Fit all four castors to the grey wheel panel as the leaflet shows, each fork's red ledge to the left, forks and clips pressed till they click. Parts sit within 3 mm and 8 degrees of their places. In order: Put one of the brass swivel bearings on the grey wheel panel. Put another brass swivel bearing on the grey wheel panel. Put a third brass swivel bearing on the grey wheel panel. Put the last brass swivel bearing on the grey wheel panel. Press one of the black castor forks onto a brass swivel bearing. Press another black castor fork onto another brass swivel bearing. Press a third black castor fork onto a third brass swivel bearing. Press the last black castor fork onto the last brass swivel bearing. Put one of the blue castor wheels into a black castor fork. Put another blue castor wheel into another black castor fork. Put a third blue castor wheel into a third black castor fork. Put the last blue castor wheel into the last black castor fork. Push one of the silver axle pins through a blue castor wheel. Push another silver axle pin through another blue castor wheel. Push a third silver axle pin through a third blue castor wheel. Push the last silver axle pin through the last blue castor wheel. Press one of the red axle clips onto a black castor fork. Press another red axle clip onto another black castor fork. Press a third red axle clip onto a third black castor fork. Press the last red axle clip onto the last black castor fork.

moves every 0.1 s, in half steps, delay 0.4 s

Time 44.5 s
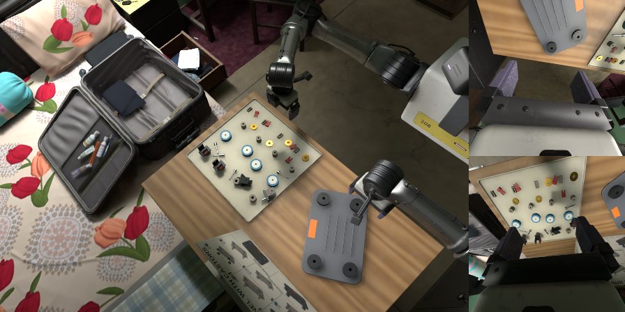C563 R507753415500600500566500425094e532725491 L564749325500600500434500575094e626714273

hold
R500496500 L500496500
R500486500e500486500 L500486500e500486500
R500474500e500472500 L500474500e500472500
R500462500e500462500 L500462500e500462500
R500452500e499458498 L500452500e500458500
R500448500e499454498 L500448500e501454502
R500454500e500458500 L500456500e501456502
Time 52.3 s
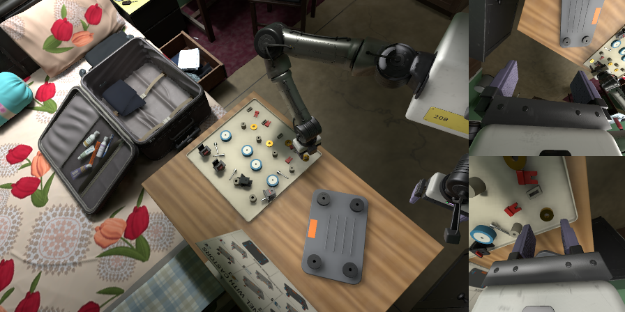C563 R528810397500600500590500544046e502706449 L593711309500600500412500548094e661673264

R499536498
R499540498e494526474
R499536498e494524479
R501530502
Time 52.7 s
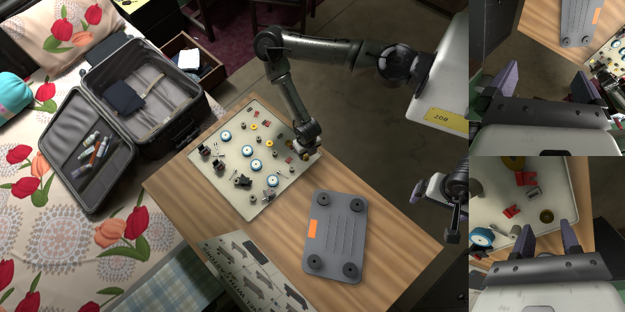C563 R528813397500600500590500544046e501708446 L593711309500600500412500548094e661673264

R499520498
R500514500
hold
hold
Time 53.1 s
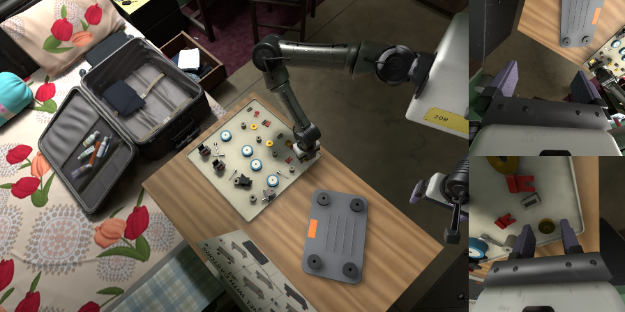C563 R527821397500600500590500544046e499712441 L593711309500600500412500548094e661673264

R500500500501500502460
R500500500501500502460
R500500500500500500460
R499500503500500500460
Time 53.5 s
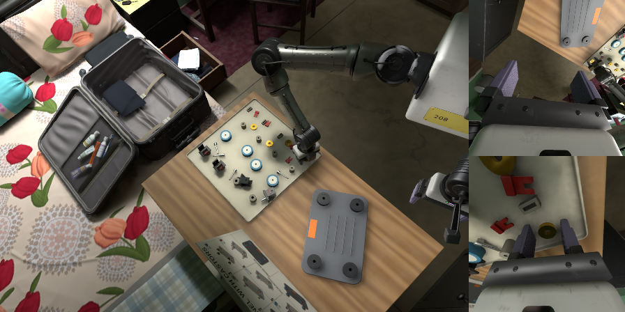C563 R527823397500600500590500544046e499713440 L593711309500600500412500548094e661673264

R498500501500500500465
R500500500
hold
hold
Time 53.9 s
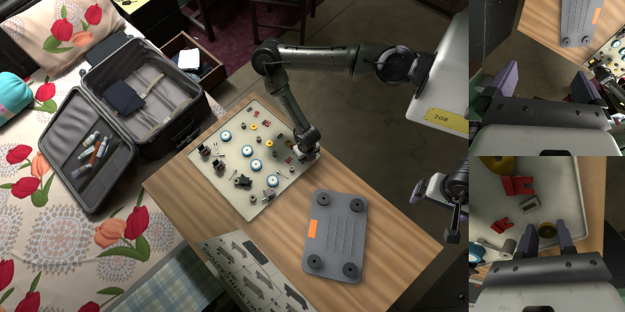C563 R527823397500600500590500544029e499713440 L593711309500600500412500548094e661673264

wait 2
R500486500
R504470498
R510448488
R521434471
R541438443500498500500
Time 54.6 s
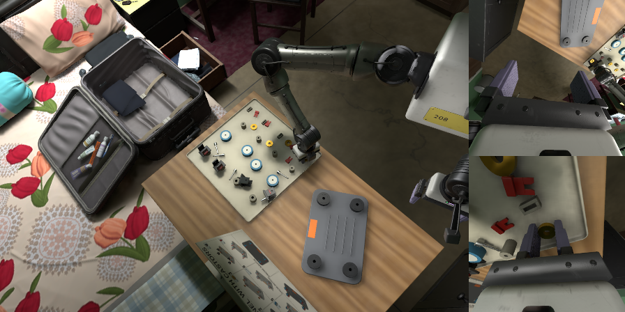C563 R527823397500600500590500544028e499713440 L593711309500600500412500548094e661673264

R562452419500496500500
R574468404500496500500
R575482401500494500500
R575494401e485558364
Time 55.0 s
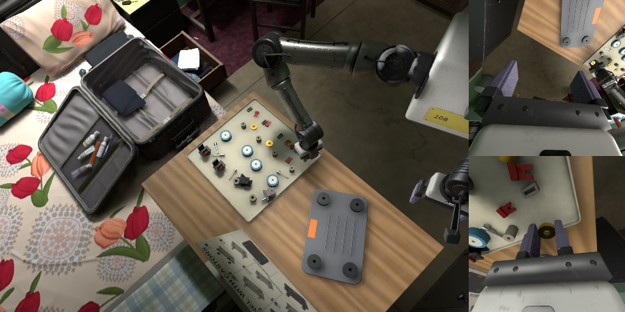C563 R531811393500600500590500544028e499710443 L593711309500600500412500548094e661673264

R575498401500496500500e496556356
R575502401500496500500e509554359
R574506404499496498500e521550366
R568508414499496498500
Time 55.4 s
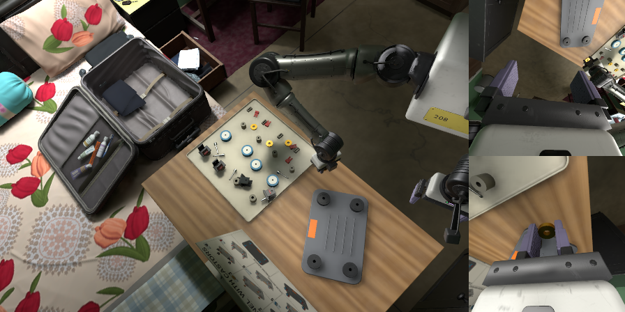C563 R544805375499600500588500547028e496718426 L593711308500600500412500548094e661673264

R556512429
R535516455500498500500
R518518478
R505512493
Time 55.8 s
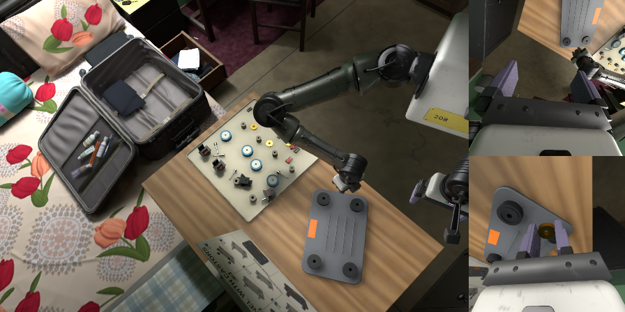C563 R561806354500600500587500550028e497730396 L593711309500600500412500548094e661673264

hold
hold
hold
hold
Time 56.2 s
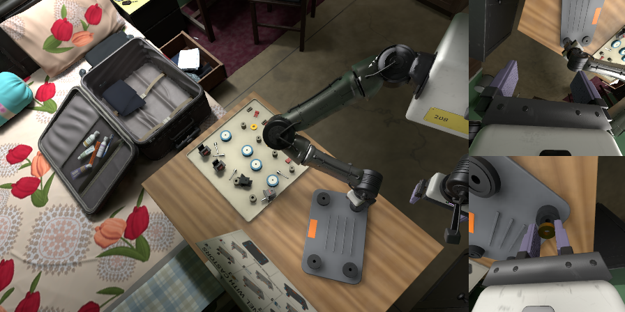C563 R570809343500600501586500551028e503737381 L593711309500600500412500548094e661673264

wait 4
R502510499500500500504
R502520499
R502524499
R500520500
R500514500
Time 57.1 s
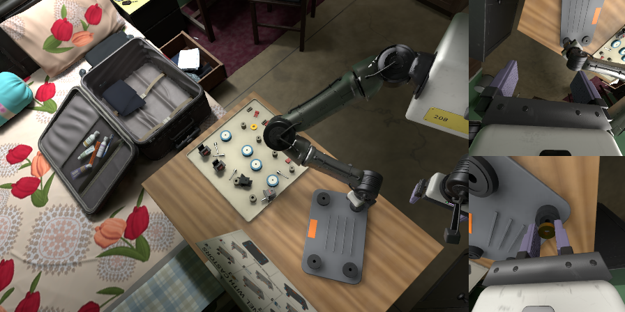C563 R570809343500600500586500551028e503737381 L593711309500600500412500548094e661673264

R500510500
R500506500
R502504499
R501504497
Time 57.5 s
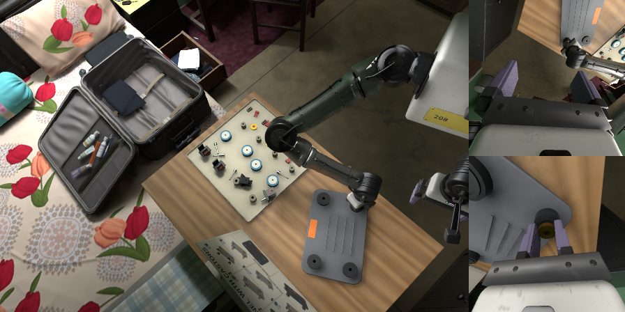C563 R570814343500600501586500551028e504739381 L593711309500600500412500548094e661673264

hold
R499502498
R500504500
hold
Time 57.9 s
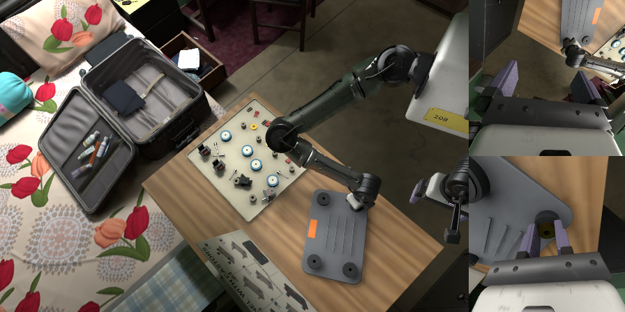C563 R570816343500600501586500551028e505740381 L593711309500600500412500548094e661673264

R501504502
hold
hold
R500500500
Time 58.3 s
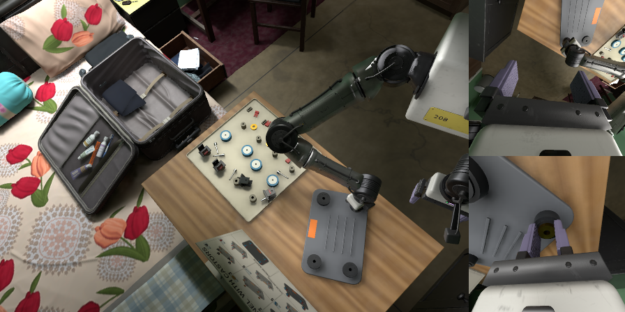C563 R570816342500600500586500551027e505740381 L593711309500600500412500548094e661673264

hold
hold
hold
R500500500500500500514
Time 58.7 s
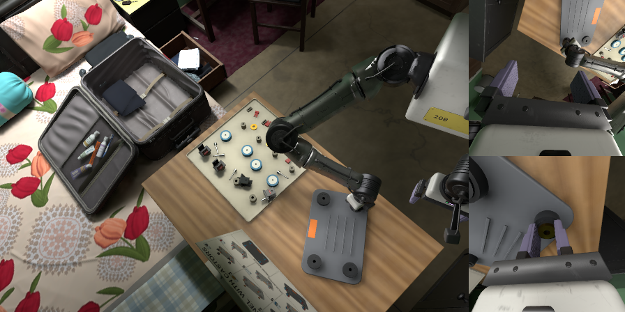C563 R570816342500600500586500551027e505740381 L593711308500600500412500548094e661673264

hold
hold
hold
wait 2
R500496500
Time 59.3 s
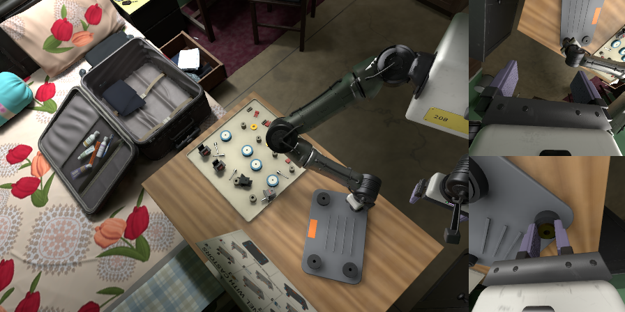C563 R570816343500600501586500551032e505740381 L593711309500600500412500548094e661673264

R499488503
R492478511500500500505
R474472533500498500500
R453472558 L500500500
R435478580500496500500
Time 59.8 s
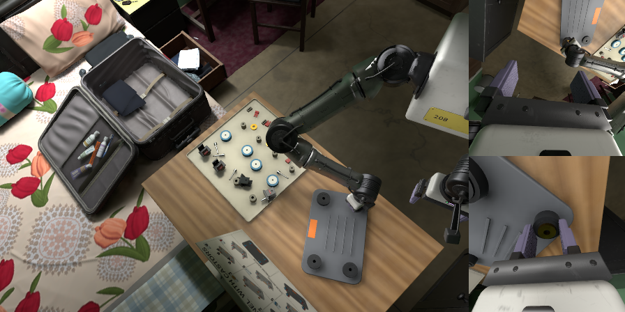C563 R570816343500600501586500551041e505740381 L593711309500600500412500548094e661673264

R427486591500494500500
R426492594500494500500
R426496594500494500500e489438624
R426498594500492500500
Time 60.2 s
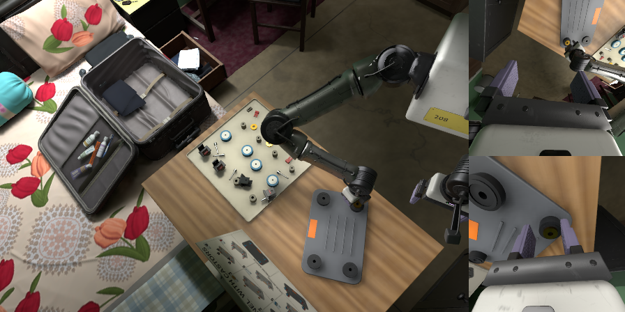C563 R563810351500600500585500552046e498732396 L593711308500600500412500548094e661673264

R425500594500492500500
R426502596500492500500
R426502596500492500500
R425502594500494500500
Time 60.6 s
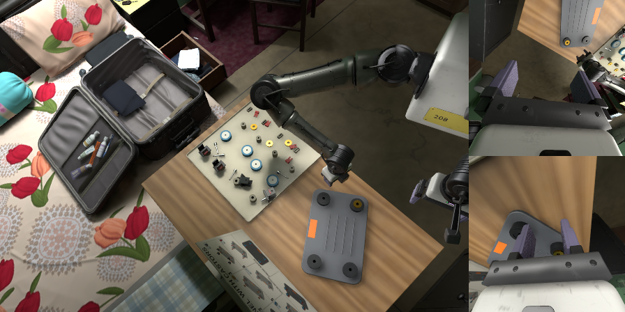C563 R549808369500600500583500556046e495723417 L593711308500600500412500548094e661673264

R424504593500494500500
R426508592501494502500
R430512587501494502500e533466555
R440518576500496500500e526478538
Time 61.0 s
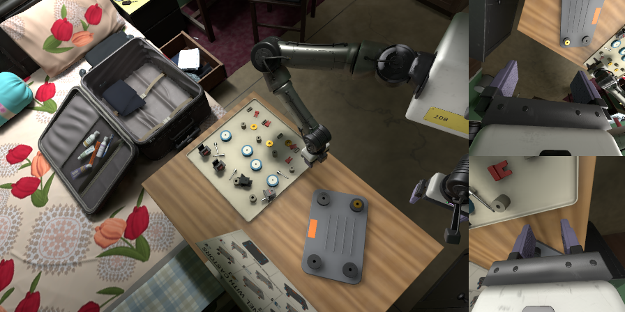C563 R532808390500600500579500561046e500709443 L593711308500600500412500548094e661673264

R453522558500498500500
R471524535
R488520515500498500500
R496510505
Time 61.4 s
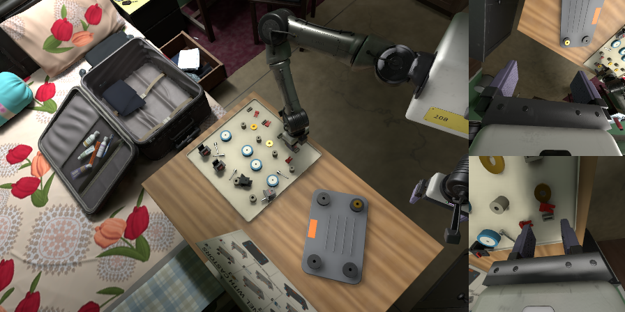C563 R516810410500600500576500565046e508699459 L593711308500600500412500548094e661673264

hold
hold
hold
hold
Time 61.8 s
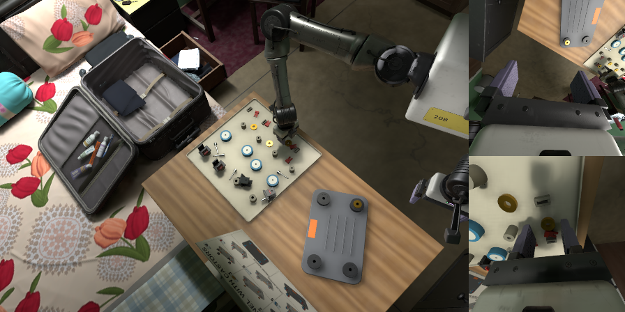C563 R509815418500600500575500566046e509698460 L593711308500600500412500548094e661673264

R500504500
R500510500
R501518502
R500524500
R500526500
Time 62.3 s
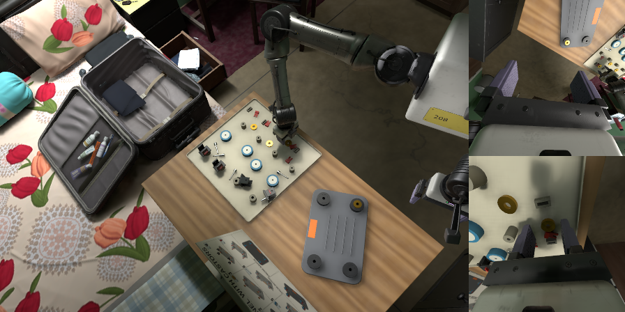C563 R509815418500600500575500566046e508699460 L593711308500600500412500548094e661673264

R498526501
R500520500
R500512500
hold
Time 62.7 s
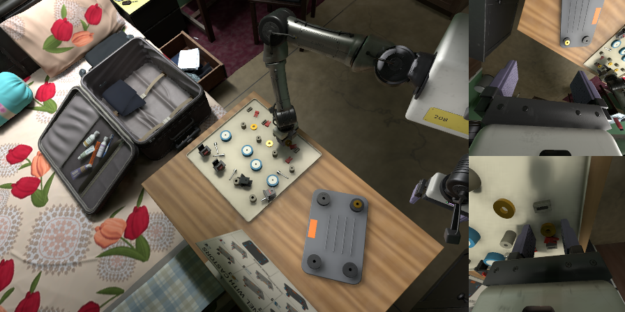C563 R509819418500600500575500566046e507700458 L593711308500600500412500548094e661673264

hold
R500500500500500500460
R500500500500500500460
R500500500500500500460
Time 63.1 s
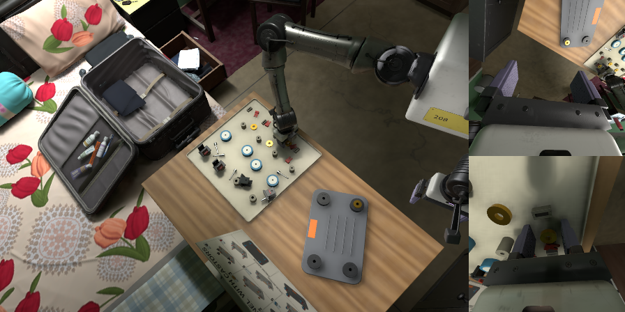C563 R509823419500600500575500566046e505703454 L593711308500600500412500548094e661673264

hold
hold
R500500500500500500462
hold
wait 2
